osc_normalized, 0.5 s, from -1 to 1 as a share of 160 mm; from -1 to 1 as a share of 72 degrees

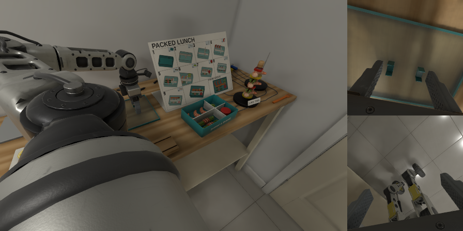R 330 -279 268, 0 0 -100, -50 -87 0, 110. L 186 584 30, 0 0 -100, -5 -100 0, 70. Base. Head 59 43. Camera 83 72 425, 38 63 -68, 86 -51 0

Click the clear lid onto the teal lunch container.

[0.000, 0.000, 0.000, 0.000, 0.000, 0.000, -1.00, -0.001, 0.000, -0.034, 0.000, 0.000, 0.000, -0.28, 0.000, 0.000, 0.000, 0.000, 0.000]
